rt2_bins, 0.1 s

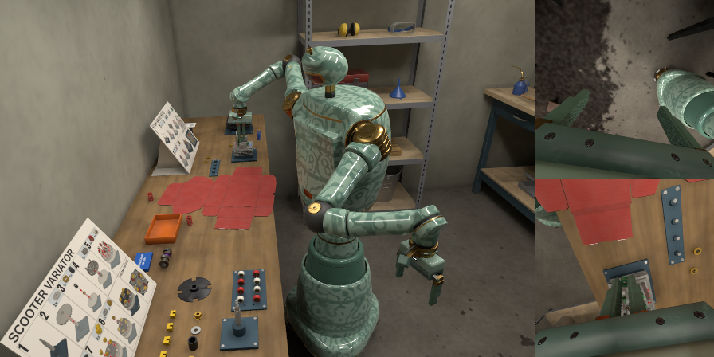R 195 -577 151, 2 0 -100, 90 -43 2, 12. L 154 573 83, 0 0 -100, 0 -100 0, 110. Base. Camera 830 1114 832, -37 -81 -46, -90 43 -4

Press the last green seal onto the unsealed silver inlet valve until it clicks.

0 117 113 129 127 127 131 254 128 128 128 128 128 128 0 128 128 128
